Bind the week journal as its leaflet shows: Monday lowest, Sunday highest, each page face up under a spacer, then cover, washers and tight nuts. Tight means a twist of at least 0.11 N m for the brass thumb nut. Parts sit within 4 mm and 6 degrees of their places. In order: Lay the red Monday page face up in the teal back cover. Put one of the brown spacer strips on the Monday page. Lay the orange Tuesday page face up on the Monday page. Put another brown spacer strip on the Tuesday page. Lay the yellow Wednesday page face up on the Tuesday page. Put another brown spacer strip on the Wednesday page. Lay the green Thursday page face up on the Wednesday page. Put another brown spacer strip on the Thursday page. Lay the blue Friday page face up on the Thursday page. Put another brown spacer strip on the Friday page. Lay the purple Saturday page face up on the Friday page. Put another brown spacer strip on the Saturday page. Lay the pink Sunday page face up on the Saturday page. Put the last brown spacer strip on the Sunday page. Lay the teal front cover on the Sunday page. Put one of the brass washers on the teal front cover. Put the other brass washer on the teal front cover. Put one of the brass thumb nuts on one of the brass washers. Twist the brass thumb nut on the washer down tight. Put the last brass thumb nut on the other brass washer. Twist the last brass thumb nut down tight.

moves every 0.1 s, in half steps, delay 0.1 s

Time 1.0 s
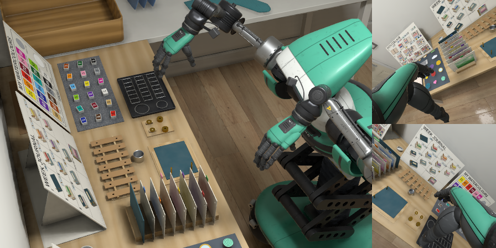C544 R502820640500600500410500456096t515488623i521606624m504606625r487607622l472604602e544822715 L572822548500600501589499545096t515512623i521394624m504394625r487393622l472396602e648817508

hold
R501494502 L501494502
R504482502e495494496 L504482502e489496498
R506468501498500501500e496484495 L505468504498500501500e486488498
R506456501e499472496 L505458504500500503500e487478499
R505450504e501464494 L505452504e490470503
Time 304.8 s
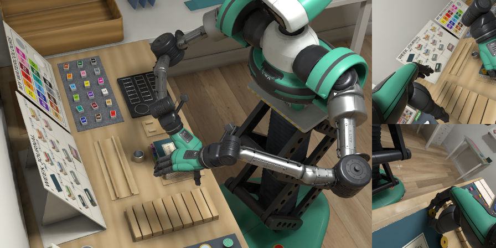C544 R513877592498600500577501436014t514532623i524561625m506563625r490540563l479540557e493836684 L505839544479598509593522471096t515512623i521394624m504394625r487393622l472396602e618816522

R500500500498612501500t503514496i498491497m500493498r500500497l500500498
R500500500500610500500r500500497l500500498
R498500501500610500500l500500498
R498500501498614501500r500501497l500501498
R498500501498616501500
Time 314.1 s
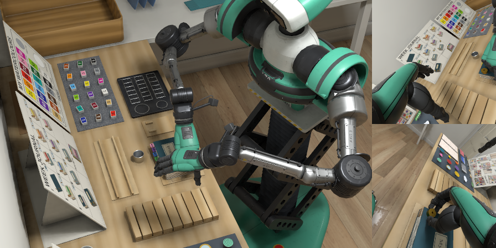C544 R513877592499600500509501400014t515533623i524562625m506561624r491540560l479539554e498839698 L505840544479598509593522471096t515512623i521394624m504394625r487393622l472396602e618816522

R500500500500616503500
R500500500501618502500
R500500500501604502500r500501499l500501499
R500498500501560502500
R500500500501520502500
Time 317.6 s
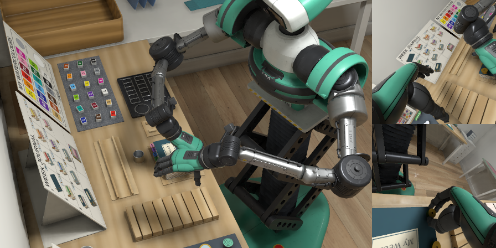C544 R513877591499600499594501466015t514532624i524562625m506562625r490540565l479539558e493835679 L505840543480598509593522471096t515512623i521394624m504394625r487393622l472396602e618815522

R500500500498614501500t503515495i498491497m500493497r500500497
R502498499497610500500i498490497l500500498
R501498502497610500500r500500497l500500498e530530542
R500498500498612501500
R500500500500614500500m500494498r500500497l500501498
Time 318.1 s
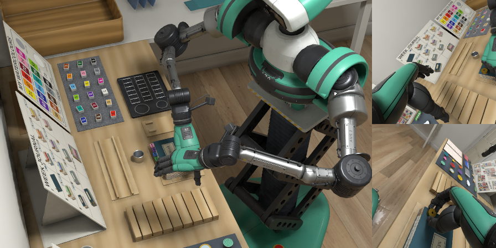C544 R514877592499600500518500402013t514533624i524562625m506561624r491540561l479539554e497838698 L505840544479598509593522471096t515512623i521394624m504394625r487393622l472396602e618816522

R500498500500616500500
R500498500501616502500
R500500500501614502500t503515496r499501499l500501499
R500500500501580502500
R498498501502534503500
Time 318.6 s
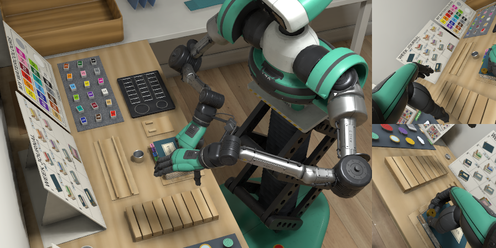C544 R514877592500600499431499428013t514533624i524562625m506561625r491540558l479540552e510854687 L505839544480598508593522471096t515512623i521394624m504394625r487393622l472396602e617816522

Rt503514496i498492498m500495498r500501499l500501499
Rt503511497i499493498m500497499
Rt502510497i499494498
R500500500503496500500t501504499i499497499m500499499
R500500500502490499500t499500500i499500500m500500499r500499501l500499501
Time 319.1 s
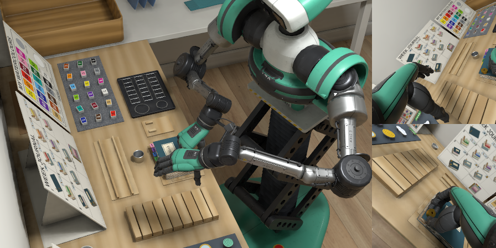C544 R514877592499600500415499448014t515532624i524562625m506561625r490541557l478542551e513856683 L505839544479598508593522471096t515512623i521394624m504394625r487393622l472396602e617816522

R497500500500456500500t500499500i500501500m500501500
R497500500500412500500t500499500i500502500m500502500
R498500501500388500500t500499500i500503500m500503501
R501498502500384500500t499498499i500503500m500503500
R500498500499384498500
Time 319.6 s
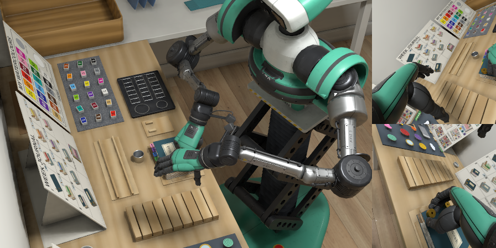C544 R513877592498600501446500416019t516529625i524564625m506562625r490540557l478541552e505848694 L505839544479597509593522471096t515512623i521394624m504394625r487393622l472396602e618816522

R499498498499386498500
R497498500499390498500t500499500m500501500r500500501l501500501
R499498498500390497500r500500503l501498503
R502498499500386497500m500501501r500499504l501499505
R502498499500384497500i500501500r500501505
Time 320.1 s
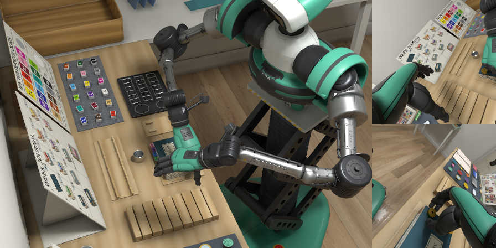C544 R513877592497600500554502416023t515527624i524566625m506565625r490540559l479540553e495837693 L505840544480598508593522471096t515512623i521394624m504394625r487393622l472396602e618816522

R502498499500382497500m501501500r500501504l500500503
R502498499500382497500r500501503
R502498499500412497500r500500502l500500502
R503498500502458499500r500500502
hold
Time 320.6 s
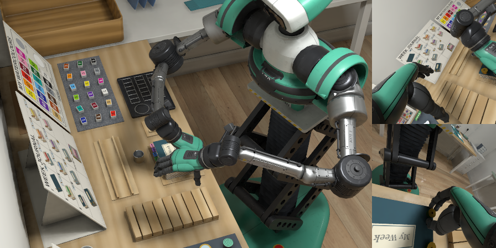C544 R513877591499600498600501499025t515527624i524567625m507567625r490540565l479539558e493834670 L505840543480598508593522471096t515512623i521394624m504394625r487393622l472396602e617816522

R501498502
Rt500499500i500499500
Rt500504500i500495500m500496500
R502500499500502500500
R500500500500506500500i500495500m500496500
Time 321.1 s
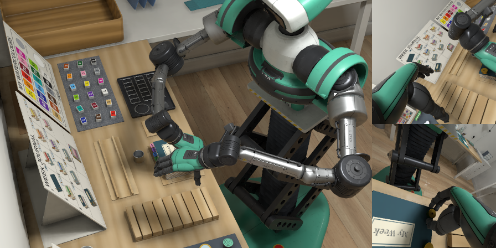C544 R513877592499600499600501504023t515527624i524566626m507566625r490540566l479540559e493834669 L505840544480598508593522471096t515512623i521394624m504394625r487393622l472396602e617816522

R501500502500506500500t500499500i500499500m500501500
R501500502500534500500t501505499i499497499m500499499r500500499
R500500500500578500500t501510497i499495498m499496498r500500497l500500497
R498500501500608500500t501510498
R498500501498616501500t501509497r500500497l501500497
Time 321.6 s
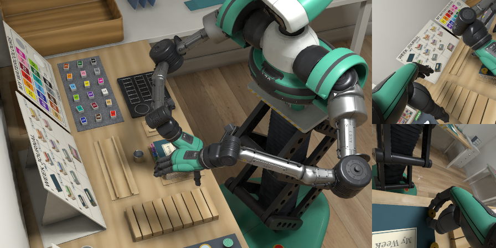C544 R513877591499600500597501474016t515531624i524561625m506563624r490541565l479540559e493836676 L505840543480597509593522471096t515512623i521394624m504394625r487393622l472396602e617816522

R498500501498614501500t502510497i499494498m500496499r500500497l501501498e508496590
R498498501497612500500t502511497i498493498l501501498
R500498500497610500500t502512496i498491497m500495498r500500497l500500498
R500500500498610501500t502513496i498490497m500493498r500500497l500500498
R500500500500612500500l500500498
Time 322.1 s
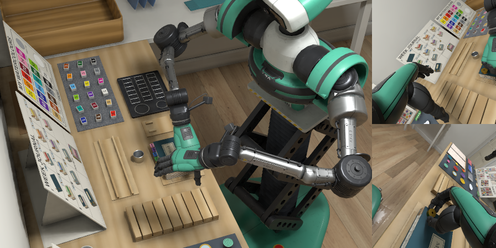C544 R514877592498600500526501403014t515532623i524562625m506562624r491540560l479540554e496837697 L505840544479597509593522471096t515512623i521394624m504394625r487393622l472396602e618816522

R500498500500614500500m500494498r499501497l500501498
R498498501500616500500
R498500501501618502500
R500500500501598502500
R501500502501552502500t501514496r500502499l500501499
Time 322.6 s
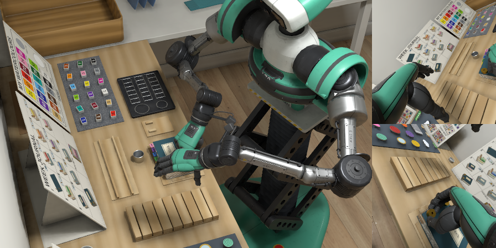C544 R513877592500600499429499430014t515532624i524561625m506560624r490541557l478541552e507852689 L505840544480598508593522471096t515512623i521394624m504394625r487393622l472396602e618816522

hold
Rt502511497i498493498m500496498
Rt501510497m500497498
Rt502512497
Rt501507498i499496498m500498499
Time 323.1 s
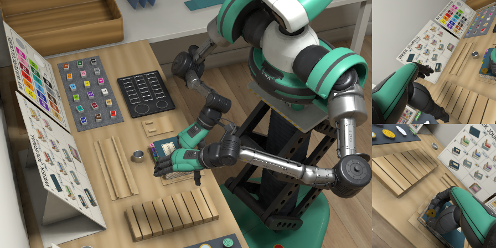C544 R514877592499600499415499448014t515532624i524561625m506561624r490543556l478542551e511855683 L505840544479598508593522471096t515512623i521394624m504394625r487393622l472396602e618816522

R498498501503494500500t500501500i500499500m500499500
R498498501501470502500t500499500i500501500m500501500
R497500500500428500500t500498500i500501500m500501500
R498500501502396499500t499498500i500502500m500502500
R500498500500384500500i500503500m500502500
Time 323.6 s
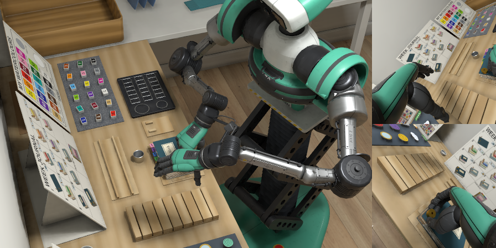C544 R513878592498600500431499428018t515529624i524562625m506562624r490543556l478542551e508852689 L505840544479597509593522471096t515512623i521394624m504394625r487393622l472396602e618816522

R500498500499384498500i500502500m500502500
R500498500499386498500
R500498500499388498500t500499500i500501500m500502501r500499502l500499501
R499498498499388498500r500498506l501498505
R499498498499388496500t501499500i500501500m500502501r500499504l500498503
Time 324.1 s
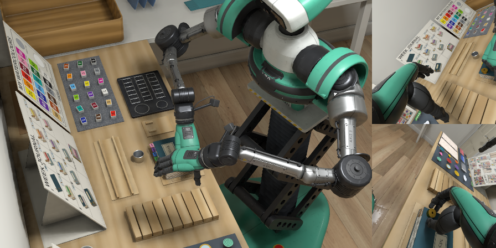C544 R513878592497600501528501404021t514528624i524565625m506565624r490543556l478542551e496837697 L505840544479598508593522471096t515512623i521394624m504394625r487393622l472396602e618816522

R500498497499384496500i500501500r500499503l501498506
R503498498500382497500r500498504
R504496499502382499500t500499500l501499504
R503496500502396499500
R502498499500438497500r500500502l500500501
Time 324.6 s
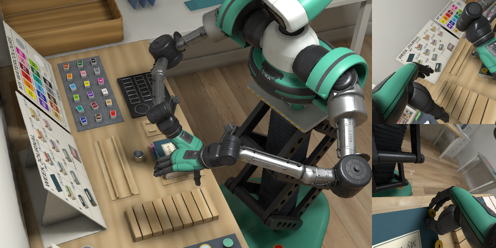C544 R513877592498600499597502477024t515527624i524567625m506566625r490539564l479539558e492834676 L505840544480598508593522471096t515512623i521394624m504394625r487393622l472396602e617816522

hold
R501498502r500501501
Rr500501501
hold
Ri500499500m500499500
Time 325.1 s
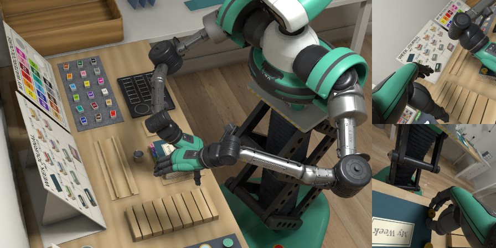C544 R513877592499600499600501504024t515527624i524567625m506566625r490540566l479539559e492833669 L505839544480598508593522471096t515512623i521394624m504394625r487393622l472396602e617816522

R500500500500502500500t500504500i500495500m500495500
R500500500500504500500
R501500502500504500500t500504500i500495500m500495500
R501500502500506500500t500499500i500499500m500499500
R500500500500538500500t501507498i499497499m500497498r500500499
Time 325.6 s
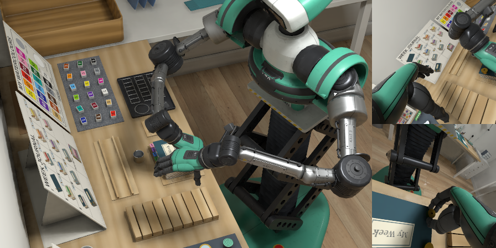C544 R513877592499600499600501502018t515529624i524562626m506562626r490540566l479539559e492833670 L505840544480598508593522471096t515512623i521394624m504394625r487393622l472396602e618816522

R500500500500582500500t502513496i499495498m500494497r500500497l501500498
R498500501500610500500t502517495i499493498m500493497
R498500501498616501500i499493498r500500497l501501497e505500600
R500498503498614501500i498492498m500493498r500500497
R501498502497612500500i498491497m500493497r500500497l501500497
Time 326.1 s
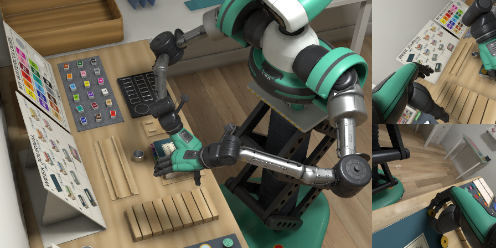C544 R513877592498600500576501435014t515532623i524562625m506560625r490540563l479539557e493835687 L505839544480598509593522471096t515512623i521394624m504394625r487393622l472396602e618816522

R500500500497612500500r500500497l500500498e534532550
R500500500498612501500r500500497l500500498
R501500502500612500500
R500498500500614500500r500501497l500501498
R500498500500618503500
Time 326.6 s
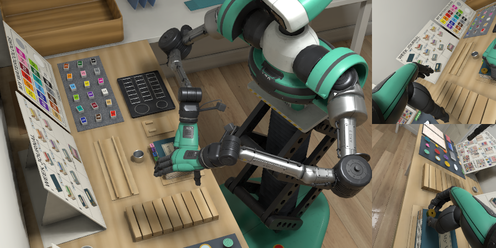C544 R514877592499600500493500400013t515532624i524561625m506560625r490540559l479540554e501843698 L505840544480598509593522471096t515512623i521394624m504394625r487393622l472396602e618816522

R500500500500618503500
R501498502501592502500r499501499l500501499
R501498502501546502500
R500498500501514502500
Rt503515496r500502499l500501499
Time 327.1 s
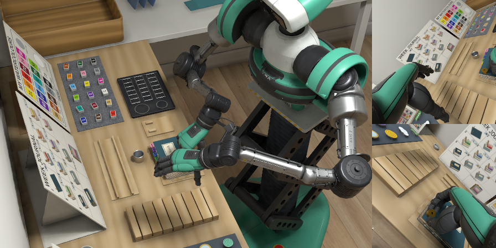C544 R514877592499600499415499447014t515532624i524561625m506560624r490541557l478541552e513856684 L505840543480598509593522471096t515512623i521394624m504394625r487393622l472396602e617816522

hold
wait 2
R498498501
hold
Rt503514495m500494498
hold
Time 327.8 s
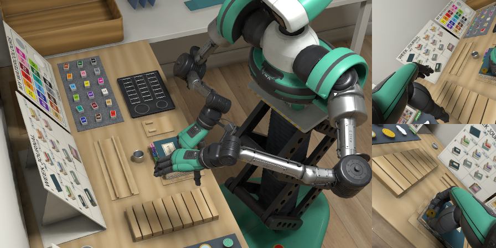C544 R513877592499600500415499448014t515532624i524561625m506560624r490543556l478542551e513856683 L505840544480598508593522471096t515512623i521394624m504394625r487393622l472396602e618816522

hold
R500498500500496500500t501507498i499496499m500497499
R500498500500484500500t499500500i500499500m500500499
R498498501500446500500t500499500i500501500m500501500
R498498501501406502500t500499500i500502500m500502500
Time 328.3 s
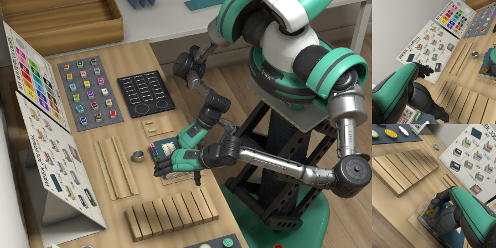C544 R513877592499600500417499444015t516531624i524562625m506560625r490543556l478542551e512856684 L505840544480598509593522471096t515512623i521394624m504394625r487393622l472396602e618816522

R500498500500388500500t500499500i500502500m500503500
R500498500499384498500t499498500i500503500m500503500
R500498500499386498500m500503500
R500498500499388498500i500502499
R499498498500388497500i500501500
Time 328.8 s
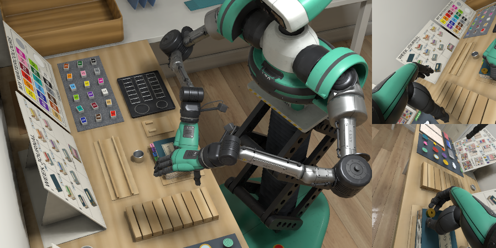C544 R513877592497600501500501400022t515528624i524566626m506564625r490543556l478542551e500841698 L505840544479598508593522471096t515512623i521394624m504394625r487393622l472396602e618816522

R499498498500388497500m500501500r500498504l500498503
R502498499499386496500m500501500l500499503
R502500499499384496500m500501500r500498507l500499503
R502500499500382497500m500501500l501499505
R503498500502386499500
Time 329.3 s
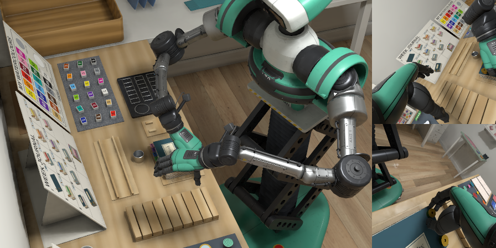C544 R513877592498600499586501450024t515527624i524567626m506566625r490541560l478541554e493836684 L505840544480598508593522471096t515512623i521394624m504394625r487393622l472396602e618816522

R503496500502422499500r500500502
R502498499502466499500r500500502l500499503
Rr500500502l500500501
R501500502l500500501
hold
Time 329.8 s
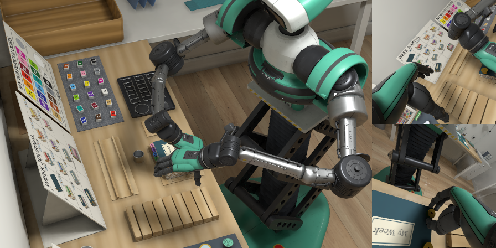C544 R513877592499600499600501505024t515527624i524567626m506567625r490541565l478539559e493834669 L505840544480598508593522471096t515512623i521394624m504394625r487393622l472396602e618816522

hold
hold
R500500500
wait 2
R502500499500502500500t500504500i499495500m500496500
R502500499500504500500i499494500
R501500502500506500500t500504500m500496500
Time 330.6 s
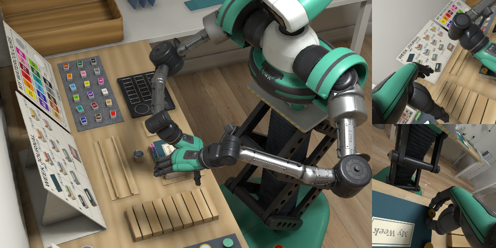C544 R513877591499600499600501503021t515529624i524564626m506565625r490541565l478540559e493834669 L505840544480598508593522471096t515512623i521394624m504394625r487393622l472396602e618816522

R500500503500514500500t500501500i500499500m500501500
R500500500500552500500t501505498i500497498m500499499r500500499l501500499
R500500500498592501500t501509497i499495498m500496498r500500497l501500497
R498500501498612501500t501510497
R500500503498616501500t501507499i499496499m500498500r500500497e508500596
